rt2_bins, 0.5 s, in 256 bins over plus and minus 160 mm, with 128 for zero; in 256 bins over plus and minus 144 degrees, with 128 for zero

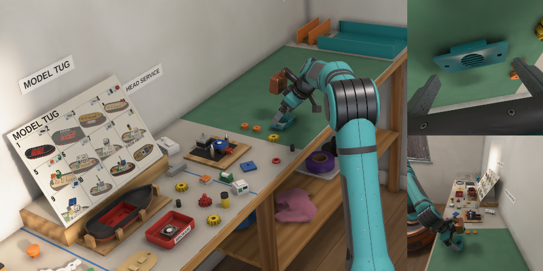R 884 -299 42, 53 25 -81, -43 90 0, 110. Camera -713 709 1051, 80 -35 -49, -46 -88 -12

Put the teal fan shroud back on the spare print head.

0 128 127 113 128 128 128 0
